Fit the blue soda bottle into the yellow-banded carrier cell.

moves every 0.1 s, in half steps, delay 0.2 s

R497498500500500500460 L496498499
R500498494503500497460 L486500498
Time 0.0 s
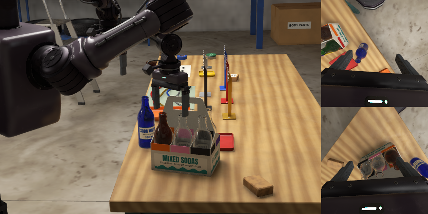C519 R506638646500600500426500567110e506548574 L454620708500600500426500567110e379538706

R505500486507500493460 L469500498e476496505
R509500478514500488500 L443498497e452484502
R510498477519498482460 L418496495e430486509
R512498475523498478467 L408498494e421498515
R513498477526498475500 L409500495
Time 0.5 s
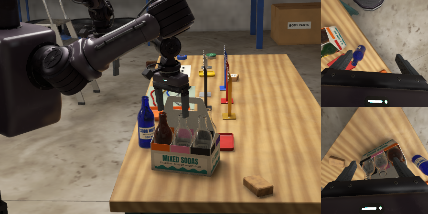C519 R508638643507599508426500567086e507549567 L446620708500600500426500568110e373537707

R515500481527498476500 L426500497
R515500481527500476500 L449500499
R516498480527500476500 L472500498
R515496478527498476500
R513496477527498476500
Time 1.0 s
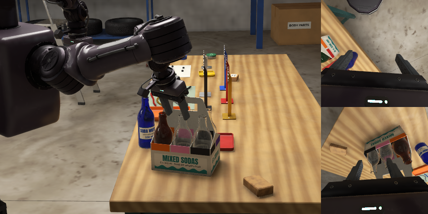C519 R512638637528590532425500566060e506560546 L426620707500600500426500567110e353538710

R513494477527498476500
R512492478520500481500
R505492486511502488500e466586469
R504494493507502493500e473584491
R508494491507504493500e462626511
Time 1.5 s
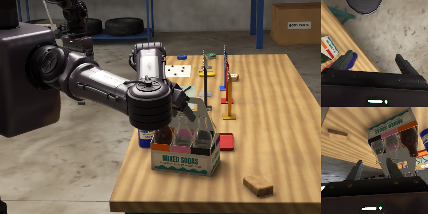C519 R516636631544573552424500565060e495590523 L426620706500600500426500567110e352538710

R499494499505500494500e461660545
R485490519507494495500e483612560
R484486532506494497500e515532543
R483486533e545470522
R482488532499498501500e560430515
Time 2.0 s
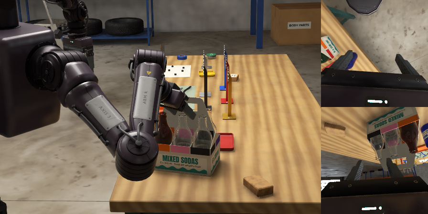C519 R516634633547567557423499564060e486623529 L426620707500600500426500567110e352538710

R481488529496498502500e564416516
R484488529497498503500e552434529
R486490527497498503500e541456538
R484492526496496504500e536464541
R483490528496496504500e534460542
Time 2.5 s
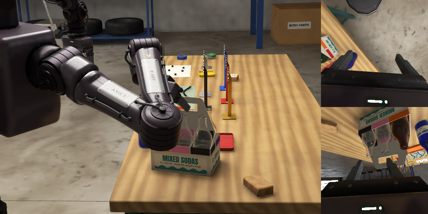C519 R512631642545569556422500563060e500607536 L426620707500600500426500567110e352538710

R486490527496498504500e533456538
R486492527496498502500e529454540
R484492526496496502500e523456537
R485490525496496504500e517456535
R484490529496498504500e519456542
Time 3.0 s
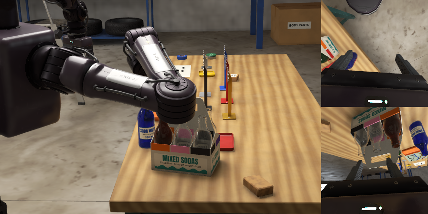C519 R509630650542573554421500561060e509596547 L426620707500600500426500567110e352538710

R479488540493496505500e518446563
R475486551490494507500e519442574 L497500500
R474484555489496506500e512446582
R467482565486494509500e504442596 Le503500497
R459476580484492512500e495432609
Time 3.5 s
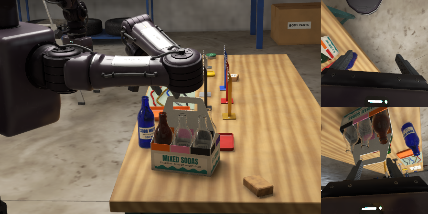C519 R504627661536578551419500558060e514582561 L426620707500600500426500567110e352538710

R454476588481492512500e481422615
R454480591479492514500e464420613
R456490592481492512500e452426608
R456504590482492511500e441438606
R458526587482492511500e433454602
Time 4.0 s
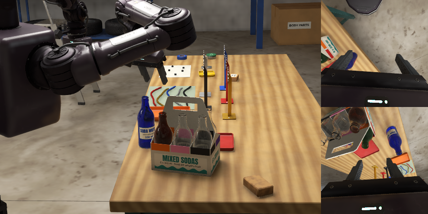C519 R493622685523590538415500552060e510562590 L426621707500600500426500567110e352538709

R464542581485494511500e433480599
R469550569488494508500e443508589
R473556556492496506500e454528577
R480548539493498505500
R487532523497498503500
